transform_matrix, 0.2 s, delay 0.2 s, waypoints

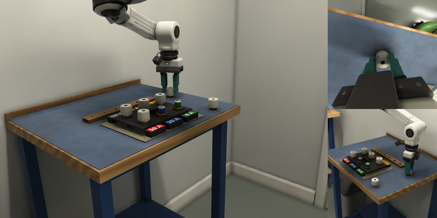R 563 -381 32, 0 0 -100, -99 16 0, 36. Base. Camera 334 826 373, 20 -93 -32, -98 -20 -3
matrix: -0.158 -0.987 -0.003 0.563 -0.987 0.158 -0.002 -0.381 0.002 0.002 -1.000 0.032; gripper: 0.036
base: 0.000 0.000 0.000

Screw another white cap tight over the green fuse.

matrix: -0.160 -0.987 -0.005 0.562 -0.987 0.160 0.001 -0.380 0.000 0.005 -1.000 0.034; gripper: 0.025
base: 0.000 0.001 0.000
